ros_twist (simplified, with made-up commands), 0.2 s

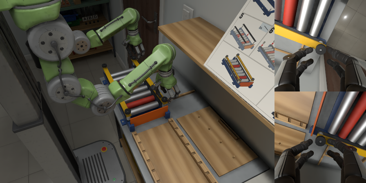R 491 -160 116, 13 3 -99, -37 93 -2, 39, tips 18 -28 147, 18 27 147, -18 27 146, -18 -27 146. L 494 240 115, 6 2 -100, -37 93 0, 38, tips 19 27 146, 18 -28 147, -18 -27 146, -18 27 146. Base. Camera 118 -758 799, 25 69 -68, 92 -39 -5

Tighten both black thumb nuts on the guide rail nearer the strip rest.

right_twist: {linear: {x: -0.024, y: 0.030, z: -0.001}, angular: {x: -0.13, y: -0.01, z: 2.20}}
right_gripper: {position: 0.039}
right_thumb: {thumb_x: 0.000, thumb_y: 0.000, thumb_z: 0.000}
right_index: {index_x: 0.000, index_y: 0.000, index_z: 0.000}
right_middle: {middle_x: 0.000, middle_y: 0.000, middle_z: 0.000}
right_ring: {ring_x: 0.000, ring_y: 0.000, ring_z: 0.000}
left_twist: {linear: {x: -0.024, y: 0.032, z: 0.001}, angular: {x: 0.02, y: 0.00, z: 2.24}}
left_gripper: {position: 0.039}
left_thumb: {thumb_x: 0.000, thumb_y: 0.000, thumb_z: 0.000}
left_index: {index_x: 0.000, index_y: 0.000, index_z: 0.000}
left_middle: {middle_x: 0.000, middle_y: 0.000, middle_z: 0.000}
left_ring: {ring_x: 0.000, ring_y: 0.000, ring_z: 0.000}
cmd_vel: {linear: {x: 0.000, y: 0.000}, angular: {z: 0.00}}
